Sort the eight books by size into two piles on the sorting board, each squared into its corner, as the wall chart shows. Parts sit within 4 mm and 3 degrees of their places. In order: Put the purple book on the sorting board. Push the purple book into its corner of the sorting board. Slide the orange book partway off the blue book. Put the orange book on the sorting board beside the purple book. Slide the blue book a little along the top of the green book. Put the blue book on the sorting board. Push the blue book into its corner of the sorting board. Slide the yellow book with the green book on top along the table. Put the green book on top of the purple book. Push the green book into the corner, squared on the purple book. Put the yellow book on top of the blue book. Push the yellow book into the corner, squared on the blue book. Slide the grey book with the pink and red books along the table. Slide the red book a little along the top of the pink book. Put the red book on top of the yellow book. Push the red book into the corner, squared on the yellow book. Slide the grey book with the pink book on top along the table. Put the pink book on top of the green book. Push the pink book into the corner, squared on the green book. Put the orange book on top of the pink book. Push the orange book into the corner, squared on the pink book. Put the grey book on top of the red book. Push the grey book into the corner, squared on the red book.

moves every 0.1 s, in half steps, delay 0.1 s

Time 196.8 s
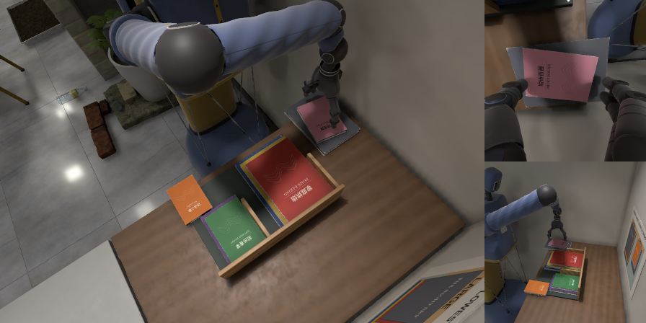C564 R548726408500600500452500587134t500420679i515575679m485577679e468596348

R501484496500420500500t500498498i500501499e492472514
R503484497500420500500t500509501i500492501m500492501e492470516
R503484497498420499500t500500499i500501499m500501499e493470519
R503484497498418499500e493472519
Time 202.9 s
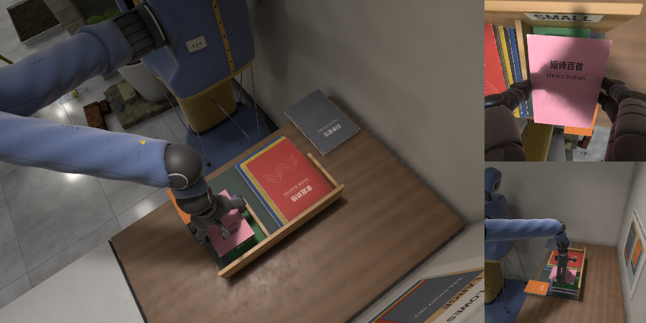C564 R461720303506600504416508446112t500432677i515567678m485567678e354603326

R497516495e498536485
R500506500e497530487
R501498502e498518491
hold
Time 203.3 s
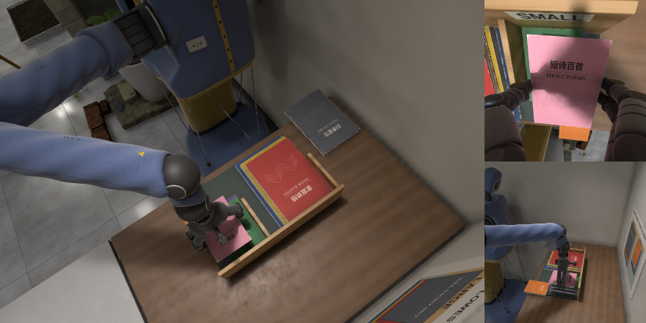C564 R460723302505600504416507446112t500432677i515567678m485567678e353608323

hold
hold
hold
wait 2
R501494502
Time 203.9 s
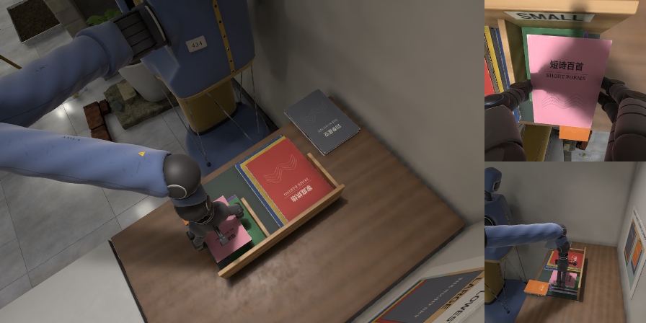C564 R460723302505600503416506446112t500432677i515567678m485567678e353608323

hold
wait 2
R504508501
R506524500
R509540498
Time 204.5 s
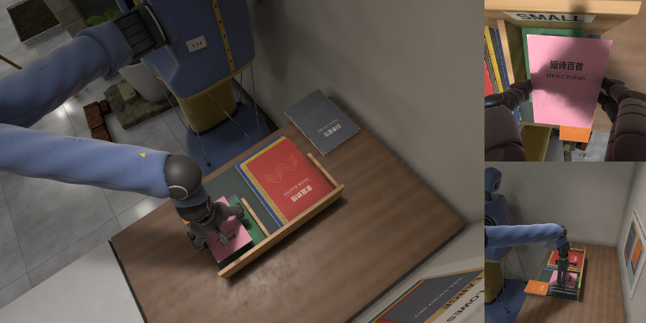C564 R461726301505600503416506446112t500432677i515567678m485567678e355610322

R510544494
R511532490
R511516488
R509502490
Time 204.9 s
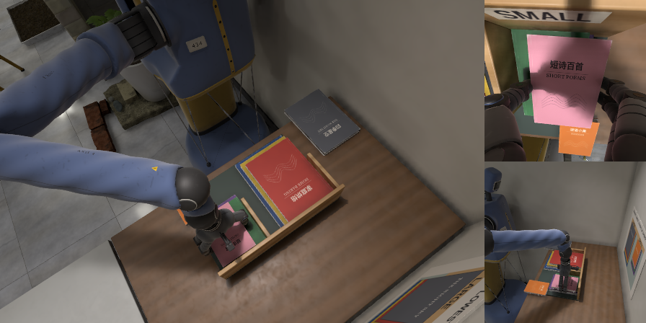C564 R463734299505600503416506446112t500432677i515567678m485567678e358613320

R508498492t500520501i500484501m500484501
R505496495t500507501i500495501m500495501
R502496499t500499500i500501500m500501500e506498500
Rt500498500i500502500m500502500
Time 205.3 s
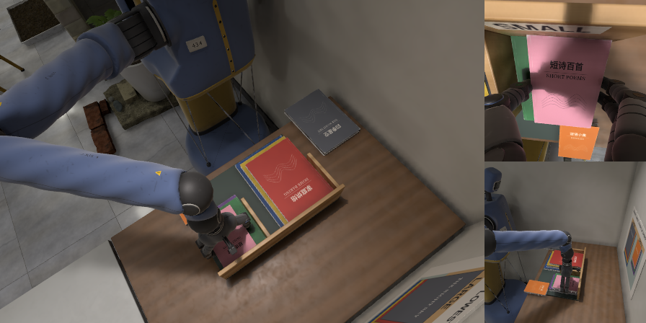C564 R464734297505600503416506446114t500431677i515568679m485568679e359613319

Rt500497500i500503500m500503500
Rt500496500i500504500m500504500
Rt500493500i500506500m500506500
Rt500495500i500504500m500504500
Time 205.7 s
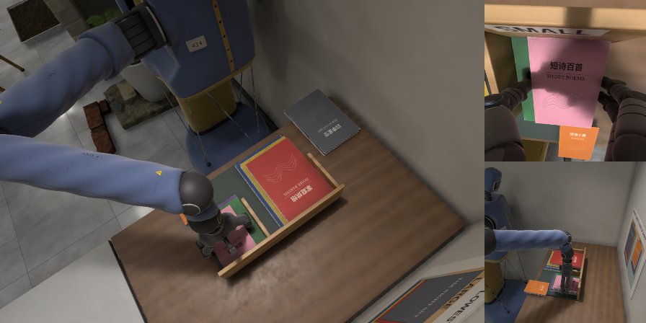C564 R465734297505600503416506446123t500426677i515572679m485572679e360613319

hold
hold
R499494502i500500499
R497482503503500497500m500500499
R497468505504500493500
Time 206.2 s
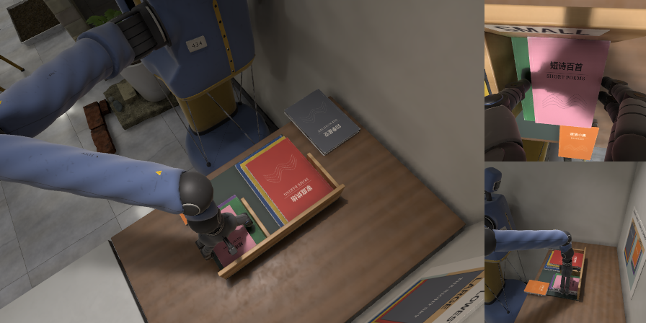C564 R464734297505600503416506446128t500423677i515574679m485574679e359613319

R498462506508500486500
R506464510513498481500
R519472513513498481500e459538499
R532482519510500484500e475548491
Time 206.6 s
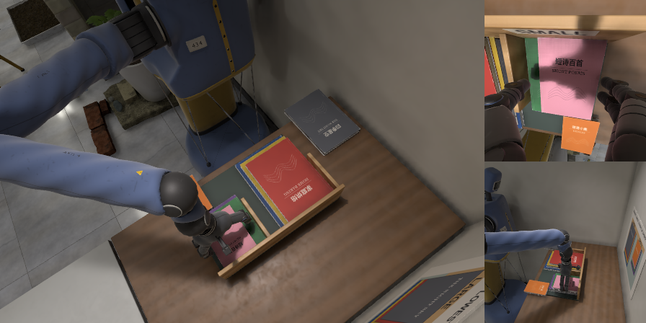C564 R465726299517598511418520446129t500423677i515574678m485575678e349617321

R534490519507500489500e492538490
R531494516506500493500e506518491
R525496515i500500501m500499501
R518498511
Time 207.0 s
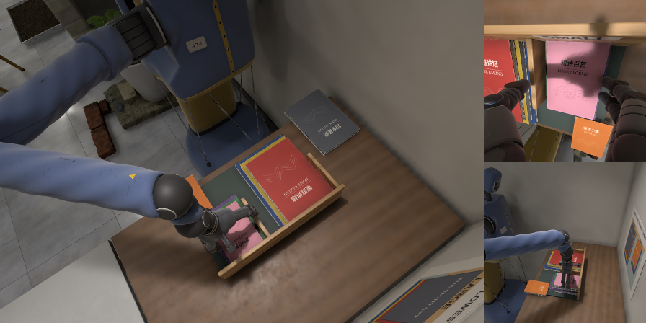C564 R472725302523596515419528448130t500423677i515575677m485576677e349621320

R511498507i500499501
hold
Ri500497501m500497501
hold
R499498502m500496501
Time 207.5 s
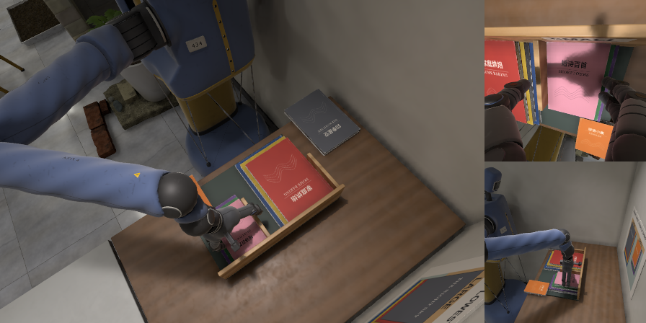C564 R474725303523596515419528448131t500423677i515576678m485577678e350620319

R489494495
R475486491i500497500m500496501
R457468507498500501500i500499500m500499500
R440456530495500505500t500503500i500498500m500498500
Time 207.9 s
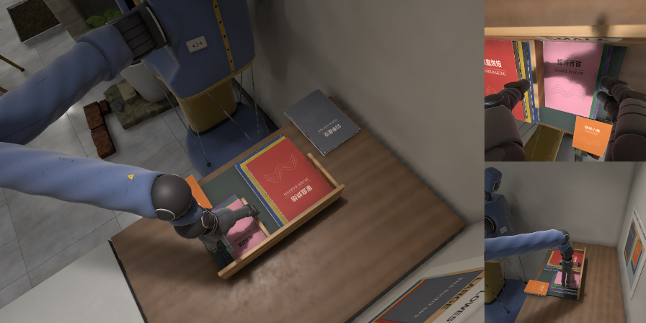C564 R468722302523596515419528448128t500423677i515573679m485573679e345620321

R421470556493500513500t500506501i500497500m500497500e443486528
R408494575489502518500t500503500i500499500m500499500e443492528
R401508584489500520500t500507501i500495501m500495501e445500527
R398510583491500520500t500499499i500501499m500501499e443506526
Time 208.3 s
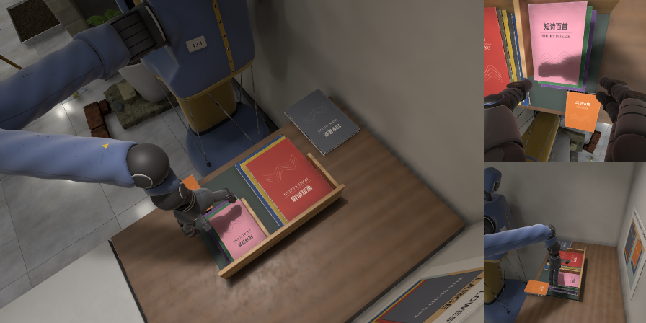C564 R452719314515598508417517447121t500427677i515572679m485571679e335618326

R401508579491500518500t500505500i500496500m500496500e447506527
R410508576491500518500t500497499i500502499m500503499e454500525
R433506557494500515500e476488521
R459502537497500512500e488480515
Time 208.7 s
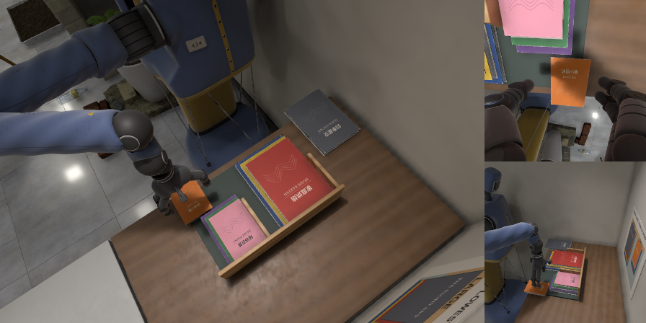C564 R431721331503600501416503446120t500428677i515571678m485571678e322618334

R480500520t500498500e496484509
R491498510499500504500
hold
hold
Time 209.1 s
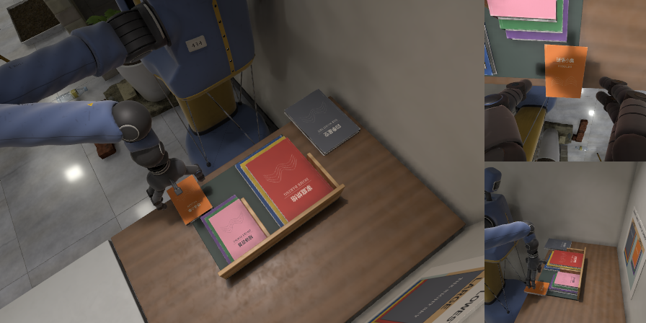C564 R428721333500600500416500446123t500426677i515571678m485572678e322616335

hold
hold
R501514502502500499500t500501500i500499500m500499500
R500534500503500497500
R498558499504500493500
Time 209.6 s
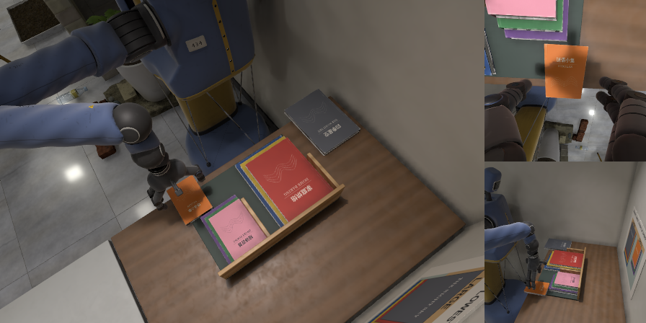C564 R428724333501600501416501446122t500427677i515571678m485572678e322616335

R500572500504500491500e474554497
R500566500
R501550502501500496500
R503536505
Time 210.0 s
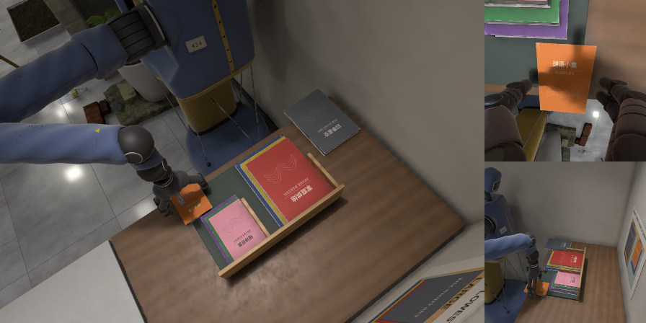C564 R428739332505600504416507446121t500427677i515571678m485571678e319626333

R501528504
R499514502
hold
hold
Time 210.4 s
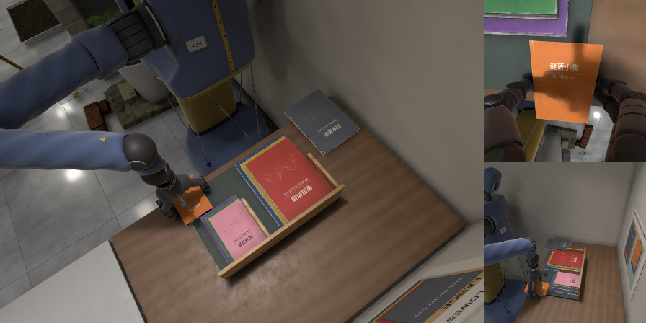C564 R428744332506600504416507446121t500427677i515571678m485571678e319629332

Rt500504500i500495500m500495500
Rt500512500i500488500m500488500
Ri500488500m500488500
Rt500510500i500488500m500488500
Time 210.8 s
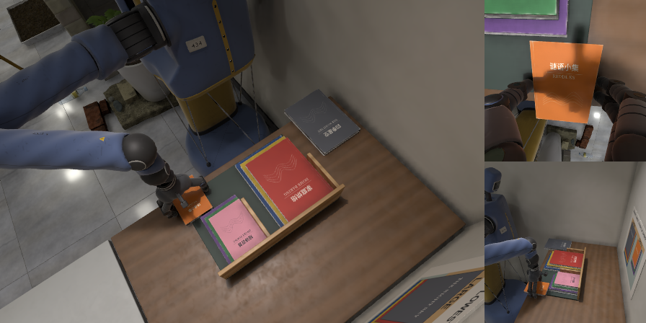C564 R428743333506600504416507446105t500434677i515562678m485562678e319629332

Rt500496500i500499500m500499500
Rt500505501i500493500m500493500
Rt500517501i500486500m500486500
Rt500526500i500481500m500481500
hold
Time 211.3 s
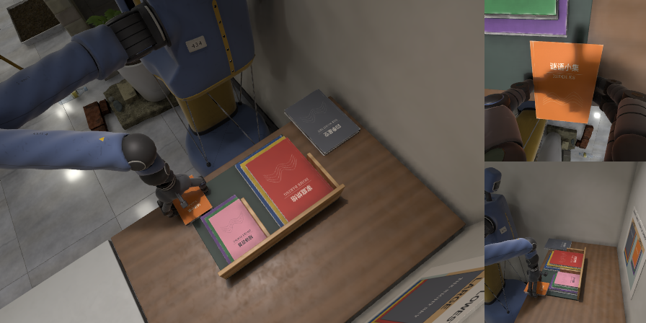C564 R428743332506600504416507446102t500435677i515559678m485559678e319629332

Rt500529498i500477499m500477499
hold
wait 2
R501480502
R501456502e491482512
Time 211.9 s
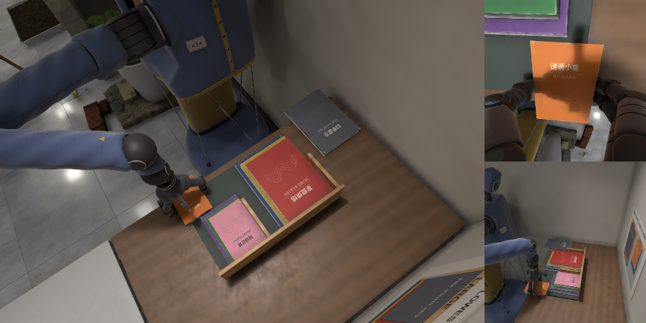C564 R428742332506600504416507446101t500435677i515559678m485559678e319628332

R504420499
R515396490
R547412463
R581444435e579444473
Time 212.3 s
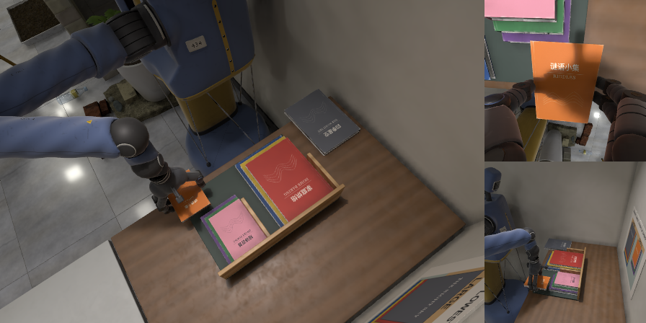C564 R432725329507600503416507446101t500435677i515559678m485559678e321620334

R600470419e600448464
R600478417e602462465
R596480420498498499500e597474468
R588480426e590478474
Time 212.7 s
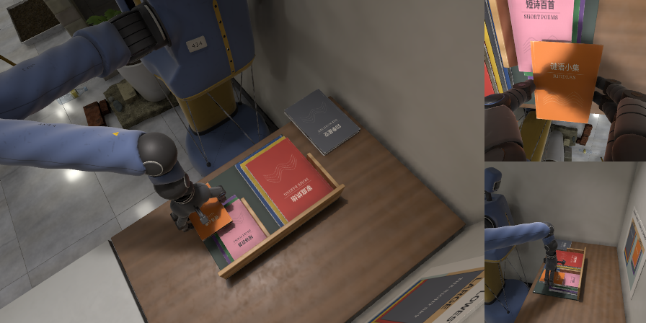C564 R453720310505600505416507446101t500435677i515559678m485559678e344609326

R564486446e565488482
R540490467
R519494484
R507494496
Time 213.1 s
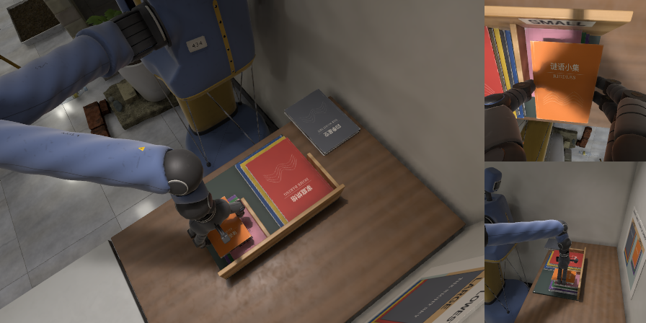C564 R463719302505600504416507445101t500435677i515559678m485559678e354607324

hold
R501496502
hold
hold
R504508501
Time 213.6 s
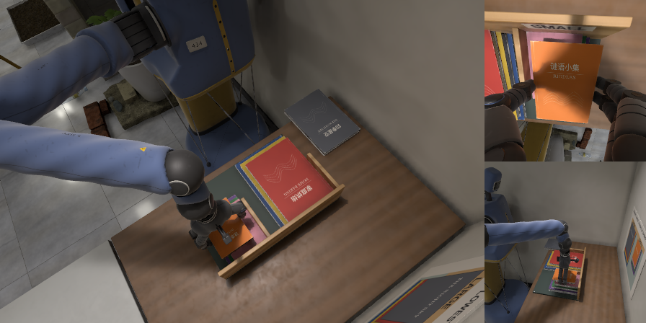C564 R463719301506600504416507445101t500435677i515559678m485559678e355607323

R507524498
R510540494
R513546491
R513532489
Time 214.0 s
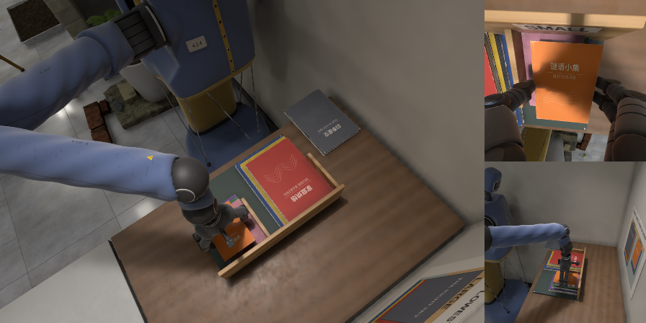C564 R465727299505600504416507445101t500435677i515559678m485559678e358611320

R511516488
R509502488e511502497
R509500490t500521499i500482499m500483499
Rt500507500i500494500m500494500
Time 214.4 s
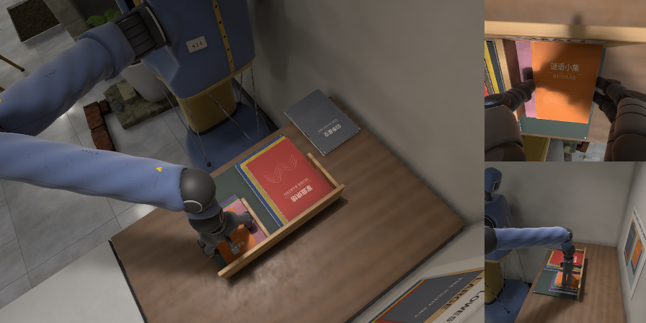C564 R467730297505600504416507446101t500435677i515559678m485559678e361612320

Rt500499500i500501500m500501500
Rt500498500i500502500m500502500
Rt500497500i500503500m500503500
Rt500496500i500504500m500504500
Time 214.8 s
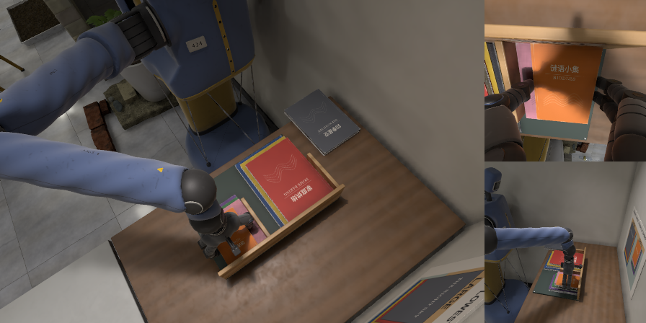C564 R467730296505600504416507446107t500433677i515561678m485562678e362612319

R501496502t500494500i500509500m500509500
Rt500497500i500507500m500507500
Rt500499500m500504500
Rt500501500i500501500
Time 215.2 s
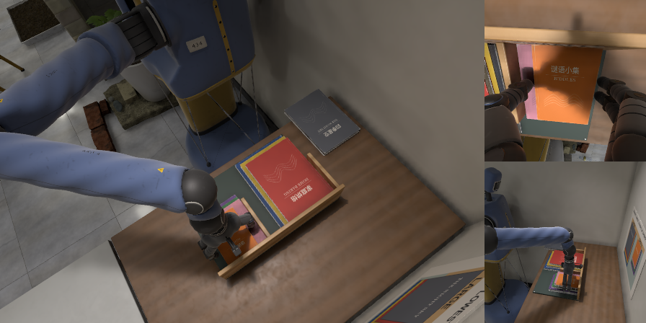C564 R468730296506600504416507445118t500429677i515569678m485569678e362612319

R499494502t500501500
R497478503503500497500
R498464506506500491500
R514466516508500486500
R533476525510500484500
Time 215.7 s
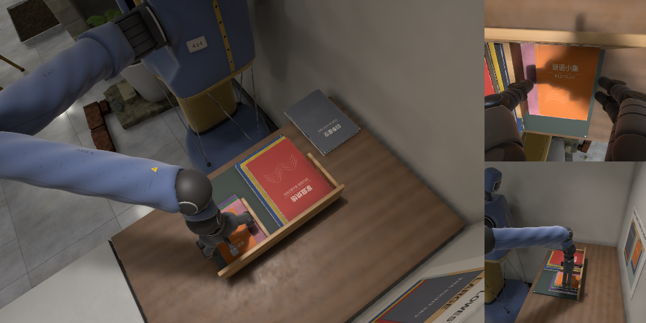C564 R468725297510599506417512446117t500429677i515569678m485569678e356612321

R539486523507500489500
R536492520
R529496516e518498494
R519496513501500498500e513498497
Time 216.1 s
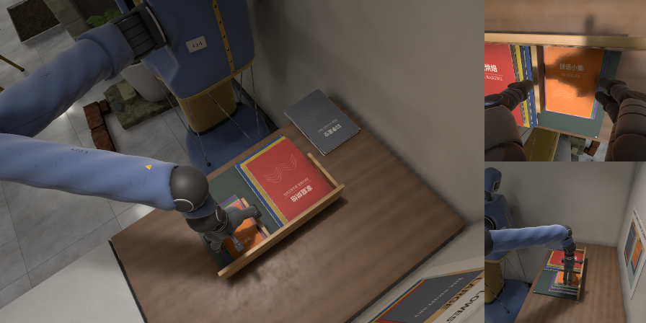C564 R476723301516598510418519446117t500429677i515569678m485569678e359613320

R510496509
R505498505
Ri500496501m500496501
Rm500495501
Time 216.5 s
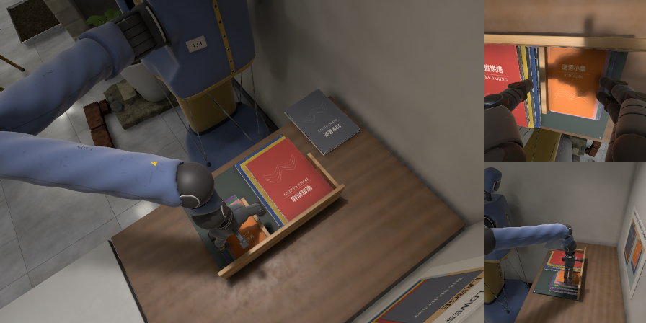C564 R477723302516598510418519447120t500429677i515572678m485572677e360612320

R501498502i500495501m500494501
R494498498i500494501
R487494495m500493501
R481480493i500495500
R479464494i500499500m500498500
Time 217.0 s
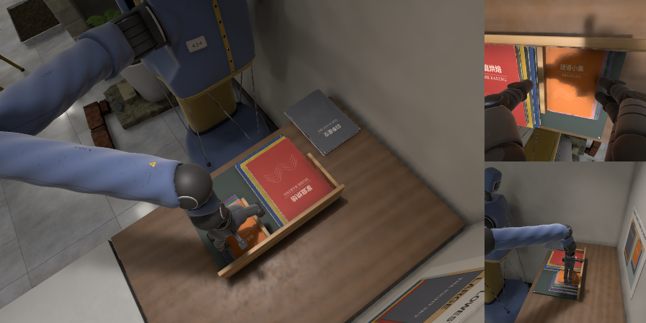C564 R476722301517598510418520446116t500429677i515568678m485568678e358613320

R484462498i500502500m500502500
R492472500m500503500
R498484501
hold
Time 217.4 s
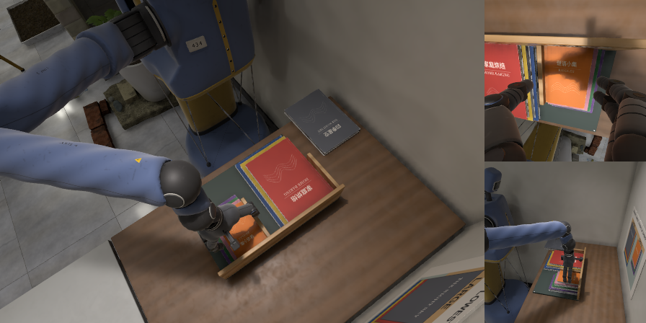C564 R472716300517598510418520446116t500429677i515568678m485568678e354611322

hold
hold
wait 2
B493500500
B480499501
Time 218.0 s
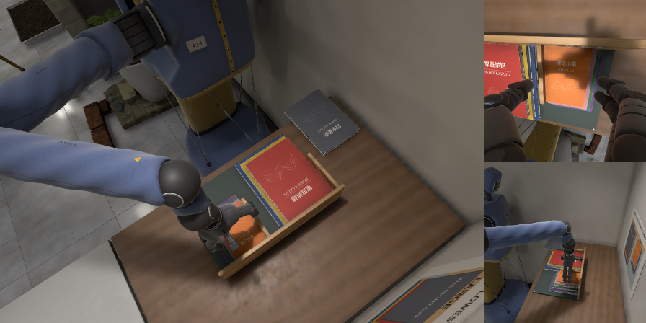C564 R472715300517598511418520447116t500429677i515568678m485568678e353611323

B466499501
B455498501
B446498501
B441498501
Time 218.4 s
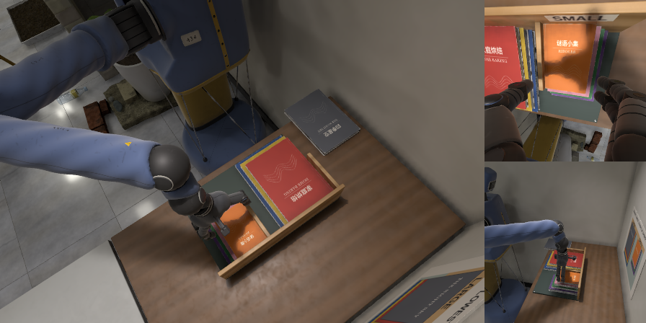C564 R463715313517598511418520446116t500429677i515568678m485568678e343610338

R502500501 B440498501
B443498501
B450498500
B460498500
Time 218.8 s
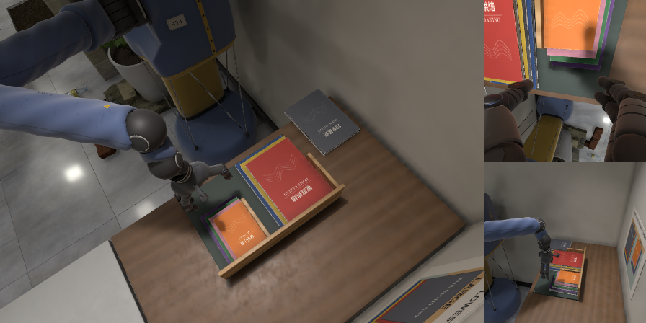C564 R449715334517598511418520446116t500429677i515568678m485568678e330611357

B472499500
B486499500
hold
hold
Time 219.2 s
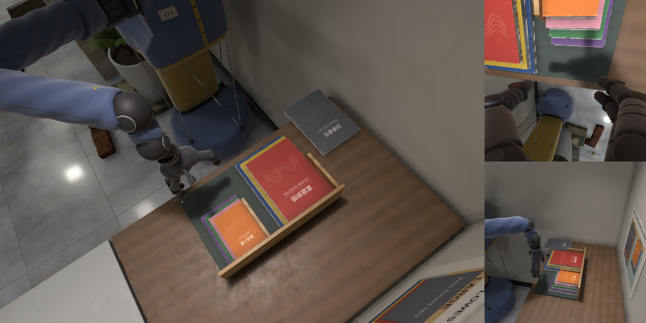C564 R444715342517598510418520446116t500429677i515568678m485568678e326611363

hold
hold
hold
hold
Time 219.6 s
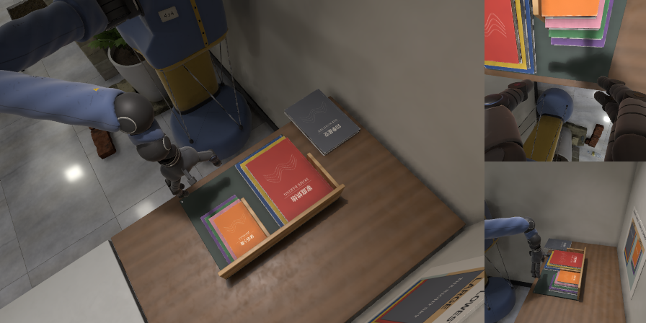C564 R443715342517598511418520446116t500429677i515568678m485568678e325611363

hold
hold
hold
R510498515501506498500t500504500i500499500m500499500
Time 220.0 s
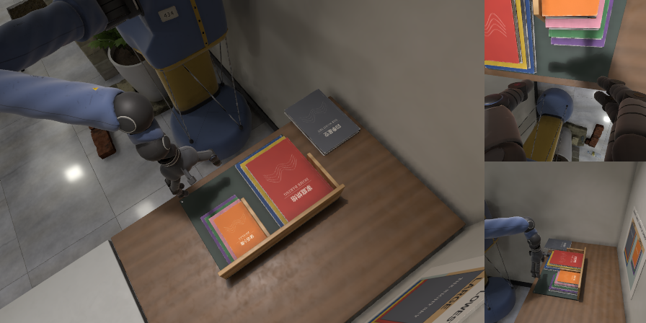C564 R444715341517598511418520446116t500429677i515568678m485568678e325611363

R525500529501514496500t500513500i500490500m500490500
R548506552503524495500t500513500i500489500m500489500
R568510572504534491500i500489500m500489500e516518488
R580512583505540489500t500505500i500489500m500489500
